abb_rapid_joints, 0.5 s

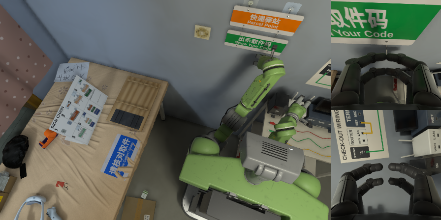R joints -20 -11 71 106 102 119 -31, 534 -200 427, 90 -33 -30, -28 11 -95, 10, tips 18 -13 131, 18 13 130, -18 13 130, -18 -13 130. L joints -23 47 74 34 31 -137 154, 650 44 529, 76 4 -65, 6 -100 0, 0, tips 18 7 130, 18 -6 131, -18 -6 130, -18 6 130. Torso joints 597. Base. Camera -162 216 1416, 37 22 -90, 37 -93 -7
T_ROB_R: MoveAbsJ [-19.7,-11.0,71.4,105.6,101.7,118.6,-30.9], vmax, fine, tool0;
T_ROB_R: g_MoveTo 10.1;
T_ROB_R: Set_thumb [18.4,-13.1,130.8];
T_ROB_R: Set_index [18.4,13.0,130.4];
T_ROB_R: Set_middle [-18.4,12.9,130.3];
T_ROB_R: Set_ring [-18.4,-13.3,130.3];
T_ROB_L: MoveAbsJ [-23.4,46.7,73.9,34.2,31.2,-137.3,153.5], vmax, fine, tool0;
T_ROB_L: g_MoveTo 0.0;
T_ROB_L: Set_thumb [18.4,7.0,130.2];
T_ROB_L: Set_index [18.4,-6.0,130.8];
T_ROB_L: Set_middle [-18.4,-5.8,129.8];
T_ROB_L: Set_ring [-18.4,5.8,130.2];
Set_torso [596.6];
Set_base [0.0,0.0,0.0];

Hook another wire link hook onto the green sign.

T_ROB_R: MoveAbsJ [-19.7,-11.2,71.8,105.3,101.8,118.5,-30.7], vmax, fine, tool0;
T_ROB_R: g_MoveTo 10.3;
T_ROB_R: Set_thumb [18.4,-13.1,130.9];
T_ROB_R: Set_index [18.4,13.2,130.5];
T_ROB_R: Set_middle [-18.4,13.1,130.5];
T_ROB_R: Set_ring [-18.4,-13.6,130.4];
T_ROB_L: MoveAbsJ [-25.7,28.9,77.6,50.9,14.8,-119.5,141.5], vmax, fine, tool0;
T_ROB_L: Set_thumb [18.4,2.7,127.2];
T_ROB_L: Set_index [18.4,0.2,127.4];
T_ROB_L: Set_middle [-18.4,1.0,125.8];
T_ROB_L: Set_ring [-18.4,-1.3,126.1];
